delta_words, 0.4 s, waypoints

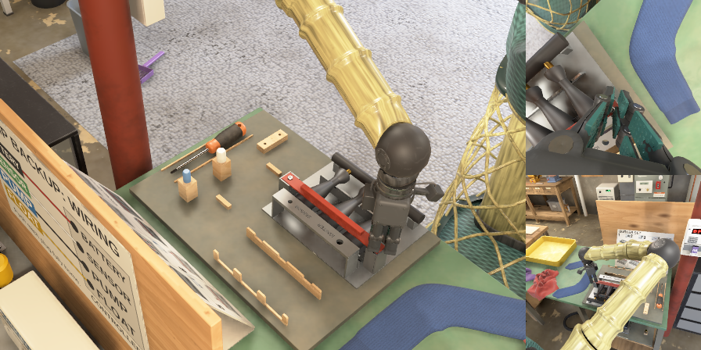R 229 1011 814, 0 100 1, -19 1 -98, 9. Camera 1108, 1 72 70, 100 -1 0

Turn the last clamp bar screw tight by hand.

R left 5 near 6 cw 48 close 9
